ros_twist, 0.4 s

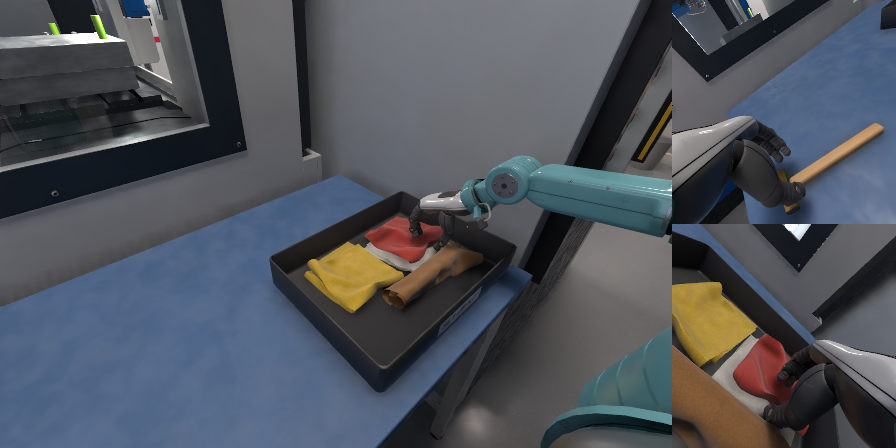R 453 -561 48, 9 0 -100, 100 -1 9, 38, tips 15 20 124, 21 73 125, 4 74 125. L 405 325 63, -9 -20 -98, -98 17 5, 42, tips 15 -18 124, 21 -75 126, 4 -75 125. Base. Head -41 36. Camera 181 -58 470, 61 -54 -58, -66 -75 0

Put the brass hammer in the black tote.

right_twist: {linear: {x: 0.000, y: 0.000, z: 0.010}, angular: {x: 0.00, y: 0.00, z: 0.00}}
right_gripper: {position: 0.039}
right_thumb: {thumb_x: 0.000, thumb_y: 0.000, thumb_z: 0.000}
right_index: {index_x: 0.000, index_y: 0.000, index_z: 0.000}
right_middle: {middle_x: 0.000, middle_y: 0.000, middle_z: 0.000}
left_twist: {linear: {x: 0.000, y: 0.000, z: 0.000}, angular: {x: 0.00, y: 0.00, z: 0.00}}
left_gripper: {position: 0.042}
left_thumb: {thumb_x: 0.000, thumb_y: 0.000, thumb_z: 0.000}
left_index: {index_x: 0.000, index_y: 0.000, index_z: 0.000}
left_middle: {middle_x: 0.000, middle_y: 0.000, middle_z: 0.000}
cmd_vel: {linear: {x: 0.000, y: 0.000}, angular: {z: 0.000}}
head: {pan: 0.00, tilt: 0.00}
